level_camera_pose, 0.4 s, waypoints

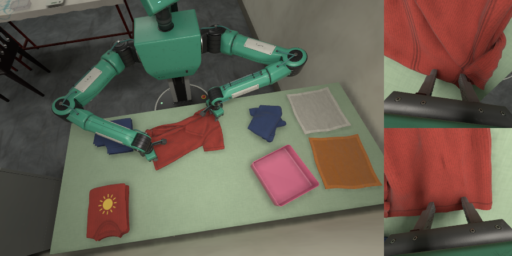R -276 927 254, 0 100 1, 45 1 -89, 56. L 72 926 486, 0 100 0, -51 0 86, 46. Base. Camera 947, -6 91 40, 100 6 0
R431732313500600501545501411056 L518732371500600500449500586046 B500500500

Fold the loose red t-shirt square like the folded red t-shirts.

R431733314 L518733372
